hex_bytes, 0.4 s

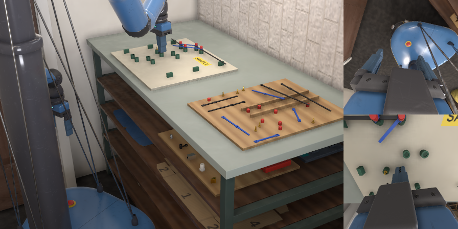R -66 686 1922, 3 100 2, 59 0 -81, 3. L -486 928 1684, 0 100 0, 79 0 -62, 94. Base. Camera 1508, -2 46 89, 100 4 0

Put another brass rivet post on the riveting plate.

7FF8037F1800800800CE7800800800800800800000800800800
